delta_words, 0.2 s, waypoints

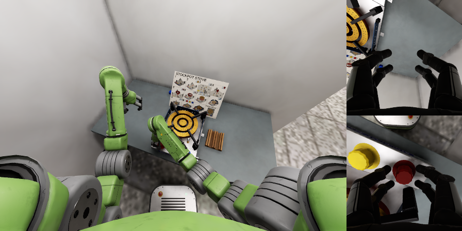R -81 770 310, 0 100 0, -100 0 -7, 48, tips 19 -34 147, 18 31 147, -18 30 147, -18 -30 147. L -227 523 428, -2 96 28, -100 0 -7, 50, tips 19 33 146, 18 -33 146, -18 -33 147, -18 33 146. Base. Head 0 55. Camera 846, 0 82 57, 100 0 0

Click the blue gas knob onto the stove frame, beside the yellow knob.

R up 1 tipaway 0 close 5t500503499i500499500m500499500r500501500 L left 1 down 2 cw 1 open 1t500500500i500500500m500500500r500500500 B500500500
